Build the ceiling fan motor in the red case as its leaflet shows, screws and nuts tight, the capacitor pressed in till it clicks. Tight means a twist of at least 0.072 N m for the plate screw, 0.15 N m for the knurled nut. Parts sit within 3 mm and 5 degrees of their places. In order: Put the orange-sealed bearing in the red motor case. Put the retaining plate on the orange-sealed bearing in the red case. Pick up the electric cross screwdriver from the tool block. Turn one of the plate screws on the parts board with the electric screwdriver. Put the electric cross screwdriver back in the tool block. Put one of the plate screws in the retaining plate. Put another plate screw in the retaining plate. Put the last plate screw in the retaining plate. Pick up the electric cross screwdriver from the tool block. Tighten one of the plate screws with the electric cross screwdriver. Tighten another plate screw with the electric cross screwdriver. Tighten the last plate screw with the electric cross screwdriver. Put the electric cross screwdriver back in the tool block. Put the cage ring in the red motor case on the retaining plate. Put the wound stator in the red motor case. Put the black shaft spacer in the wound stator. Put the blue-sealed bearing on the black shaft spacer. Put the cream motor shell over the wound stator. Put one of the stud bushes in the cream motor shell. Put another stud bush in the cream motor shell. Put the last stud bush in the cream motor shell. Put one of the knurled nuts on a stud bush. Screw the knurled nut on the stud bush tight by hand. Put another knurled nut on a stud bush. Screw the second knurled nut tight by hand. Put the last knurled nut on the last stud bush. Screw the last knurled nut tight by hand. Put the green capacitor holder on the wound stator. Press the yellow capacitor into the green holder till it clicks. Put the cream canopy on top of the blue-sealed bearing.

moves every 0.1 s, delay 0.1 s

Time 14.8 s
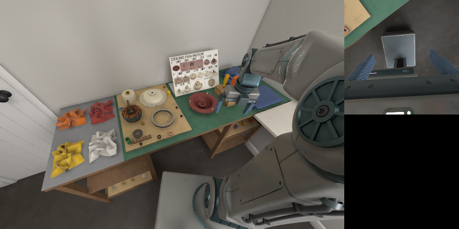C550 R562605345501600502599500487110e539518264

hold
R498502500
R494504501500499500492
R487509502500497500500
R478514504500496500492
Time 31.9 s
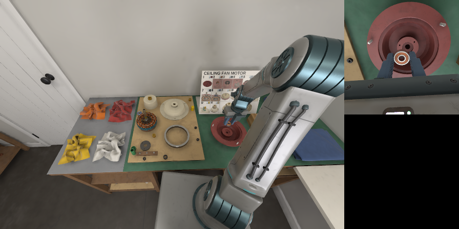C550 R580652362500600502600500504030e560530303

R508500494499502500500 B502500509
R507500494500502500500 B502500507
R507500495500502500500 B502500506
R506500496500502500500 B502500505
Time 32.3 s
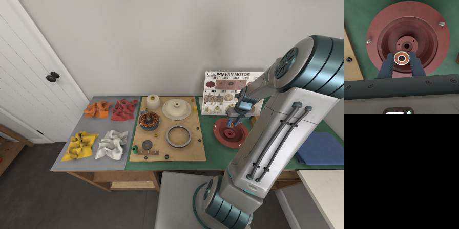C550 R584652359500600502600500501030e561530302

R505499497 B502500504
R504499497500501500500
R503500498
R502500498500501500500
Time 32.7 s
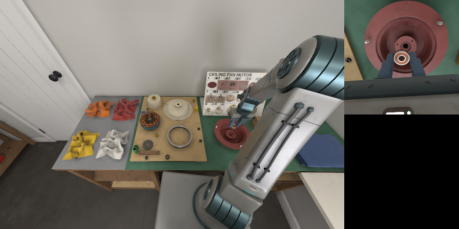C550 R586652357500600502600500499030e562530301

R502500499
hold
hold
hold
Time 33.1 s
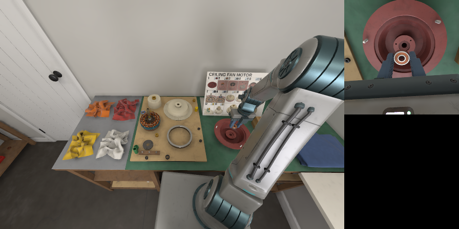C550 R587652357500600501600500498030e562530301

R501504499
R502509498
R503517497
R504524498500501500500
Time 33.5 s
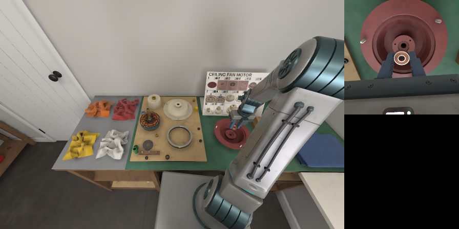C550 R587654357500600502600500498030e563530302

R504529498
R503529499
R502521499501501499500
R500512500
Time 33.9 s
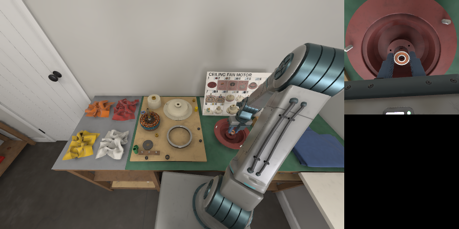C550 R589666356500600501600500497030e567535308

R499505500500500500500
hold
hold
hold
